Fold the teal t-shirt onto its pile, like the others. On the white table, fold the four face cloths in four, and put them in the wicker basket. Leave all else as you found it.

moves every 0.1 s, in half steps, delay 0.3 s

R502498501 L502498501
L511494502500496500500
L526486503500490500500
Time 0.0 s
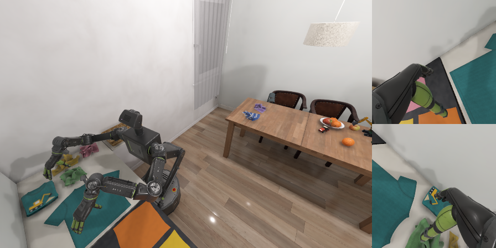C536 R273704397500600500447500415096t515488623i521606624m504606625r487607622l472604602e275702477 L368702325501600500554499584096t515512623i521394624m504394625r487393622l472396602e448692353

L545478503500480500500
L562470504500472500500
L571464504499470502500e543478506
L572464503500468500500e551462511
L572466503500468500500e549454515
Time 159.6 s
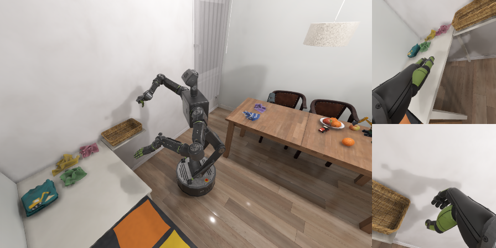C536 R377668574473592528435461566044t515517625i521576625m504576625r488577621l473579609e431617615 L417714440490599499599510499029t555396574i527357596m505347602r482355597l460377585e512660397

R501490505506500506500 L458438545500514493500
R501490505505500503500 L466448536500512493500
R501492505503500502500 L476462525500508496500
L489480515499504497500
hold
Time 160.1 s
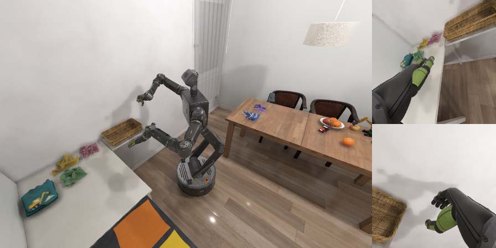C536 R377665576468589533438454563044t515517625i521576625m504576625r488577621l473579609e431616615 L405698452498600500599502485029t555396574i527357596m505347602r482355597l460377585e494657402

hold
hold
hold
hold
hold
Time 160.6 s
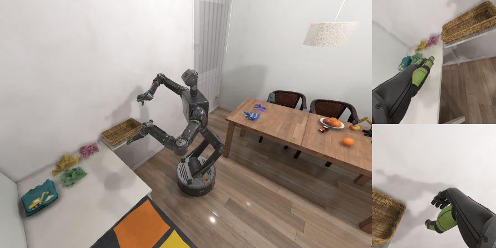C536 R377664576467588533438453563044t515517625i521576625m504576625r488577621l473579609e431615615 L403694454500600499598500482029t555396574i527357596m505347602r482355597l460377585e488656404

R501500503
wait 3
B500500498
B500501493
B500503485
B501504477
B501505469
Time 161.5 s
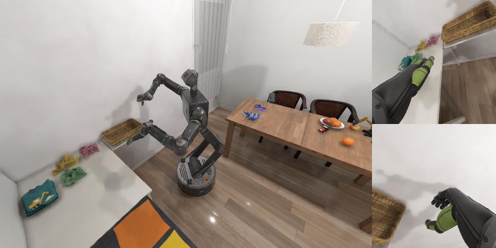C536 R376665577467588533438453563044t515517625i521576625m504576625r488577621l473579609e431615615 L403694454500600499598500482029t555396574i527357596m505347602r482355597l460377585e488656404

B501506461
B502508454
B502509448
B502509442
B502510436
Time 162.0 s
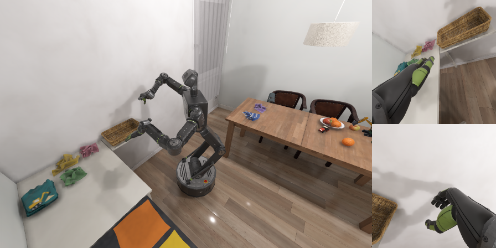C536 R381665588471588536444453568044t515517625i521576625m504576625r488577621l473579609e440615621 L396694463500600500596500473029t555396574i527357596m505347602r482355597l460377585e476656405

B503511431
B503512426
B503512423
B503513420
B503513418
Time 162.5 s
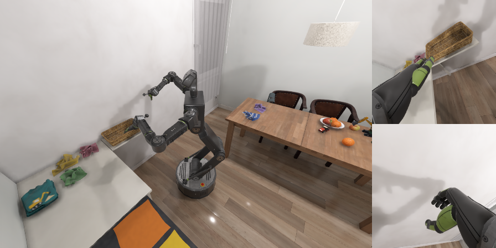C536 R398665611479588542461453579044t515517625i521576625m504576625r488577621l473579609e462615631 L384694487500600499588500452029t555396574i527357596m505347602r482355597l460377585e449656412

B503514416
B503514415
B503513416
B504513417
B503513419
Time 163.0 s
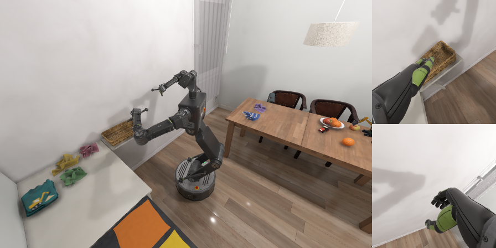C536 R427665637493588546486453587044t515517625i521576625m504576625r488577621l473579609e494615636 L377694522500600499570500428029t555396574i527357596m505347602r482355597l460377585e417656431

B503513422
B503512425
B503511428
B502511433
B502510439
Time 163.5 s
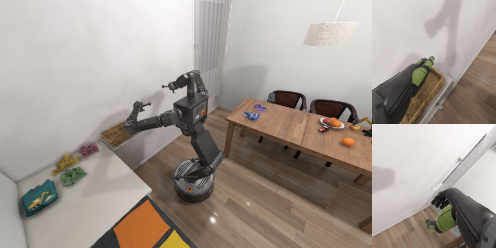C536 R463665652507588546513453587044t515517625i521576625m504576625r488577621l473579609e527615632 L381694558500600499545500411029t555396574i527357596m505347602r482355597l460377585e391656459

B502509445
B502508451
B501507458
B501506465
B501504472
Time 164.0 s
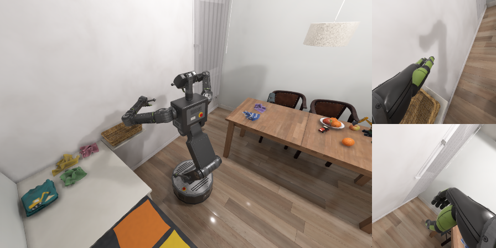C536 R494665656518588543534453582044t515517625i521576625m504576625r488577621l473579609e551615621 L391694585500600500522500402029t555396574i527357596m505347602r482355597l460377585e378656487

B501503480
B500502488
hold
hold
hold
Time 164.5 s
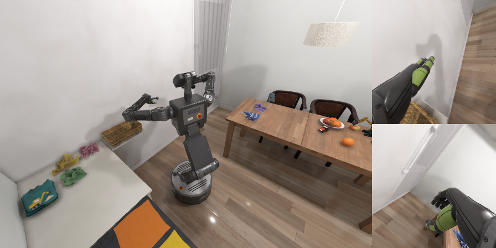C536 R509665656523588541544453577044t515517625i521576625m504576625r488577621l473579609e562615614 L399694597499600500509500400029t555396574i527357596m505347602r482355597l460377585e373656501

hold
hold
B500500496
B500500488
B500500477
B500501467
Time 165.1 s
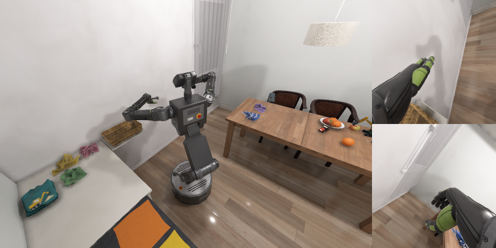C536 R510665655524588540544453576044t515517625i521576625m504576625r488577621l473579609e562615613 L399694598499600500509500400029t555396574i527357596m505347602r482355597l460377585e373656502

B500501457
B500501447
B500500439
B501501433
B501501428
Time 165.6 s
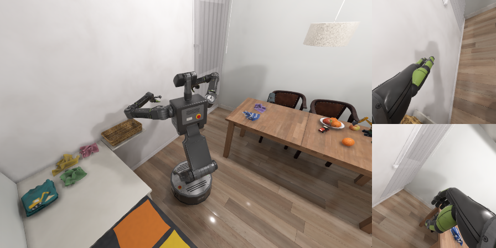C536 R524665654527588538551453572044t515517625i521576625m504576625r488577621l473579609e572615607 L408694607500600500499500400029t555396574i527357596m505347602r482355597l460377585e373656514

B500501423
B500501421
B500501420
B500501420
B500501422
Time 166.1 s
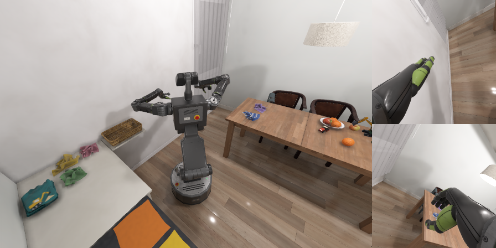C536 R561665644536588530568453557044t515517625i521576625m504576625r488577621l473579609e595615586 L437694628500600500474500403029t555396574i527357596m505347602r482355597l460377585e379656547

B501501425
B501501431
B500501437
B500500445
B500500452
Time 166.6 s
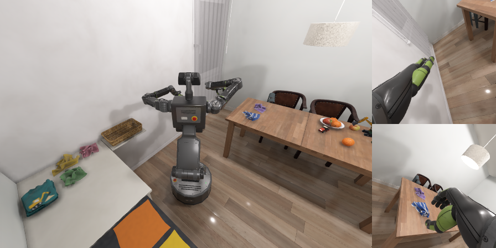C536 R598665621543588518581453534044t515517625i521576625m504576625r488577621l473579609e614615556 L475694642499600500447500415029t555396574i527357596m505347602r482355597l460377585e396656581

B500500462
B500501472
B500500484
hold
hold
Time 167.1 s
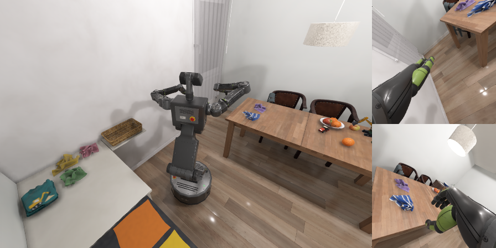C536 R619665600546588509587453518044t515517625i521576625m504576625r488577621l473579609e621615533 L502694645499600500431500427029t555396574i527357596m505347602r482355597l460377585e413656601

B500500500
B500500501
B500500504
B500500510
B500501515
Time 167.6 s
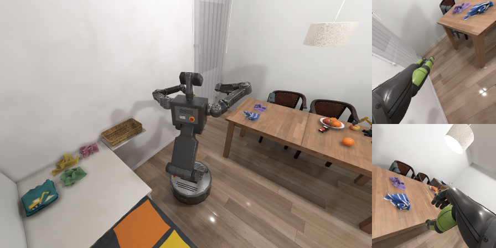C536 R621665597546588508587453515044t515517625i521576625m504576625r488577621l473579609e622615530 L505694645499600500429500429029t555396574i527357596m505347602r482355597l460377585e416656603

B501501521
B501501525
B501501530
B500501535
B501501540
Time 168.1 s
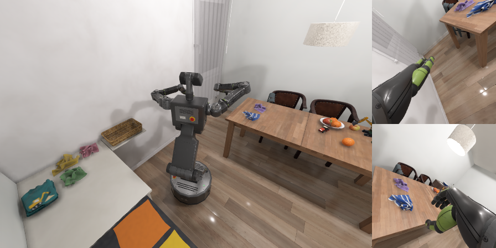C536 R617665602546588510586453519044t515517625i521576625m504576625r488577621l473579609e620615535 L500694645499600500432500426029t555396574i527357596m505347602r482355597l460377585e411656600

B501502544
B501502548
B501502552
B501502557
B501502560
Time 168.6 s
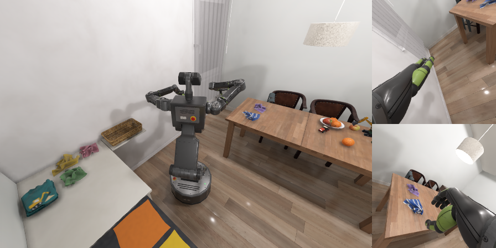C536 R602665617544588516583453530044t515517625i521576625m504576625r488577621l473579609e615615551 L480694644499600500443500418029t555396574i527357596m505347602r482355597l460377585e399656587

B501503564
B502503567
B502503571
B501502574
B501503577
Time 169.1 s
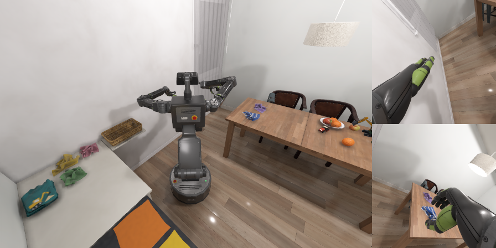C536 R575665637540588525575453547044t515517625i521576625m504576625r488577621l473579609e602615575 L450694637499600500462500408029t555396574i527357596m505347602r482355597l460377585e383656564

B502503579
B502503580
B501503582
B501503584
B502503586
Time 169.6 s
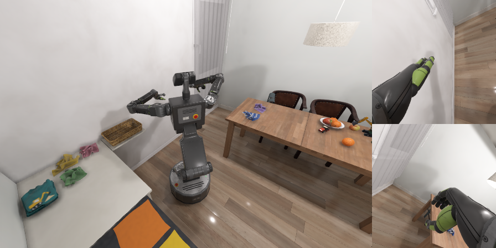C536 R535665653531588535559453566044t515517625i521576625m504576625r488577621l473579609e577615602 L415694619499600500489500401029t555396574i527357596m505347602r482355597l460377585e370656530

B502503587
B502504587
B502504587
B502503588
B501503588
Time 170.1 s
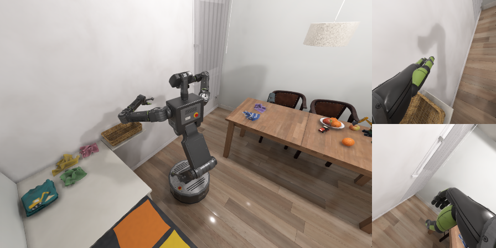C536 R486665658519588543535453581044t515517625i521576625m504576625r488577621l473579609e542615622 L383694587500600500521500402029t555396574i527357596m505347602r482355597l460377585e368656489

B501503587
B502503586
B502503585
B502503584
B502503582
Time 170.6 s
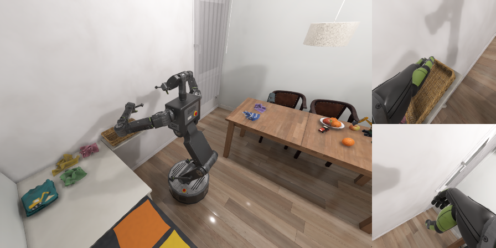C536 R436665646504588547507453588044t515517625i521576625m504576625r488577621l473579609e501615630 L361694545500600500551500414029t555396574i527357596m505347602r482355597l460377585e379656448

B502503581
B501503578
B501503575
B501503573
B502503570
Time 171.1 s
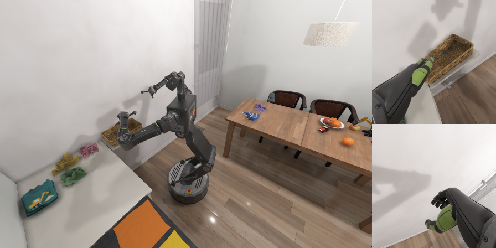C536 R395665620489588545479453586044t515517625i521576625m504576625r488577621l473579609e462615625 L354694502500600500575500434029t555396574i527357596m505347602r482355597l460377585e402656414

B502503566
B501502563
B501502560
B501502556
B501502551
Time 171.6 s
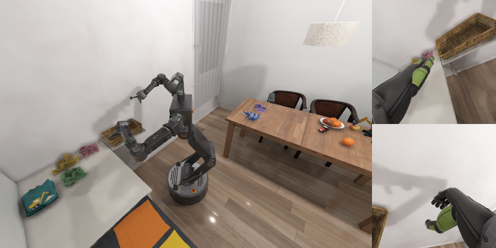C536 R367664588478588541457453577044t515517625i521576625m504576625r488577621l473579609e430615611 L360694464500600500590500456029t555396574i527357596m505347602r482355597l460377585e428656392

B501502547
B501502543
B501501538
B501501534
B501501529
